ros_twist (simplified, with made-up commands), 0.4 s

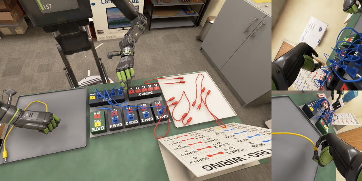R 521 -214 54, 25 -3 -97, 19 98 2, 2, tips 18 33 107, 21 55 110, 7 45 63, -10 42 56, -22 42 51. L 518 150 159, 76 -6 -65, -49 61 -63, 12, tips 15 -27 124, 15 -66 125, 6 -43 74, -10 -41 66, -21 -39 59. Base. Camera 828 14 625, -49 29 -82, 44 90 5

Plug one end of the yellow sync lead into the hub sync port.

right_twist: {linear: {x: 0.002, y: 0.069, z: 0.011}, angular: {x: 0.13, y: 0.37, z: -0.57}}
right_gripper: {position: 0.000}
right_thumb: {thumb_x: 0.003, thumb_y: -0.002, thumb_z: 0.001}
right_index: {index_x: 0.000, index_y: 0.000, index_z: 0.000}
right_middle: {middle_x: 0.000, middle_y: 0.000, middle_z: 0.000}
right_ring: {ring_x: 0.000, ring_y: 0.000, ring_z: 0.000}
right_little: {little_x: 0.000, little_y: 0.000, little_z: 0.000}
left_twist: {linear: {x: -0.001, y: 0.000, z: -0.001}, angular: {x: 0.00, y: 0.00, z: 0.00}}
left_gripper: {position: 0.013}
left_thumb: {thumb_x: 0.000, thumb_y: 0.000, thumb_z: 0.000}
left_index: {index_x: 0.000, index_y: 0.000, index_z: 0.000}
left_middle: {middle_x: 0.000, middle_y: 0.000, middle_z: 0.000}
left_ring: {ring_x: 0.000, ring_y: 0.000, ring_z: 0.000}
left_little: {little_x: 0.000, little_y: 0.000, little_z: 0.000}
cmd_vel: {linear: {x: 0.000, y: 0.000}, angular: {z: 0.000}}
